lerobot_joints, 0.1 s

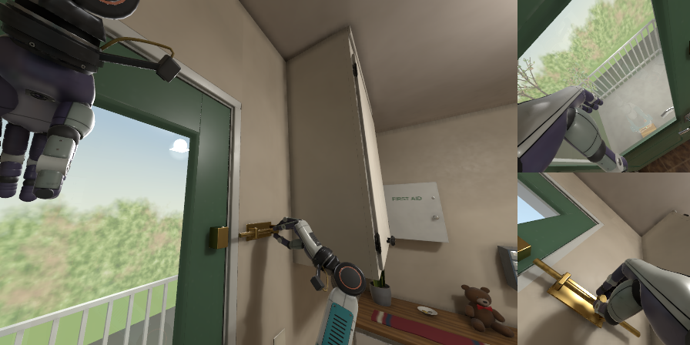R joints 43 25 64 112 76 -71 -39, 391 -561 1600, 100 1 0, 0 0 100, 8, tips 16 35 122, 22 56 121, 4 59 122, -12 54 120, -28 56 107. L joints 149 11 -90 80 -69 98 -110, 375 -70 1695, 0 0 -100, -100 0 0, 93, tips 15 10 122, 21 -103 119, 4 -105 123, -13 -106 119, -28 -102 98. Torso joints 673. Camera 78 -65 1674, 60 -77 20, -79 -62 0
{"right_j1.pos": 42.7, "right_j2.pos": 25.1, "right_j3.pos": 63.9, "right_j4.pos": 111.7, "right_j5.pos": 75.9, "right_j6.pos": -70.5, "right_j7.pos": -39.0, "right_grip.pos": 8, "right_thumb_x.pos": 16.0, "right_thumb_y.pos": 34.8, "right_thumb_z.pos": 121.9, "right_index_x.pos": 21.6, "right_index_y.pos": 56.2, "right_index_z.pos": 121.5, "right_middle_x.pos": 4.2, "right_middle_y.pos": 59.1, "right_middle_z.pos": 122.4, "right_ring_x.pos": -12.5, "right_ring_y.pos": 53.7, "right_ring_z.pos": 119.6, "right_little_x.pos": -27.8, "right_little_y.pos": 55.6, "right_little_z.pos": 107.3, "left_j1.pos": 149.3, "left_j2.pos": 10.7, "left_j3.pos": -90.3, "left_j4.pos": 79.6, "left_j5.pos": -69.0, "left_j6.pos": 97.6, "left_j7.pos": -109.7, "left_grip.pos": 100, "left_thumb_x.pos": 15.0, "left_thumb_y.pos": 9.7, "left_thumb_z.pos": 122.0, "left_index_x.pos": 21.2, "left_index_y.pos": -103.4, "left_index_z.pos": 119.1, "left_middle_x.pos": 4.0, "left_middle_y.pos": -104.9, "left_middle_z.pos": 122.9, "left_ring_x.pos": -12.5, "left_ring_y.pos": -105.6, "left_ring_z.pos": 119.4, "left_little_x.pos": -28.4, "left_little_y.pos": -101.5, "left_little_z.pos": 98.4, "t1.pos": 672.9}

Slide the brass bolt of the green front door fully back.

{"right_j1.pos": 43.0, "right_j2.pos": 26.3, "right_j3.pos": 64.2, "right_j4.pos": 109.6, "right_j5.pos": 76.5, "right_j6.pos": -70.3, "right_j7.pos": -40.1, "right_grip.pos": 0, "right_thumb_x.pos": 16.9, "right_thumb_y.pos": 53.6, "right_thumb_z.pos": 114.0, "right_index_x.pos": 20.6, "right_index_y.pos": 47.0, "right_index_z.pos": 118.6, "right_middle_x.pos": 4.5, "right_middle_y.pos": 54.5, "right_middle_z.pos": 120.4, "right_ring_x.pos": -12.5, "right_ring_y.pos": 53.7, "right_ring_z.pos": 119.6, "right_little_x.pos": -27.8, "right_little_y.pos": 55.8, "right_little_z.pos": 107.2, "left_j1.pos": 149.3, "left_j2.pos": 10.5, "left_j3.pos": -90.3, "left_j4.pos": 79.5, "left_j5.pos": -69.0, "left_j6.pos": 97.5, "left_j7.pos": -109.7, "left_grip.pos": 100, "left_thumb_x.pos": 15.0, "left_thumb_y.pos": 9.7, "left_thumb_z.pos": 122.0, "left_index_x.pos": 21.2, "left_index_y.pos": -103.4, "left_index_z.pos": 119.1, "left_middle_x.pos": 4.0, "left_middle_y.pos": -104.9, "left_middle_z.pos": 122.9, "left_ring_x.pos": -12.5, "left_ring_y.pos": -105.6, "left_ring_z.pos": 119.4, "left_little_x.pos": -28.4, "left_little_y.pos": -101.5, "left_little_z.pos": 98.4, "t1.pos": 672.9}
